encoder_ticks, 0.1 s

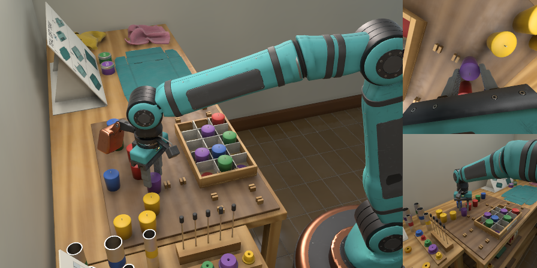R joints -6 10 99 0 71 29, 740 68 60, 1 0 -100, 40 92 0, 42. Camera 538 885 827, 7 -80 -60, -100 -8 -1
1982,2158,3173,2047,2855,2380,42

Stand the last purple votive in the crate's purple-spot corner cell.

1982,2151,3155,2047,2880,2380,39
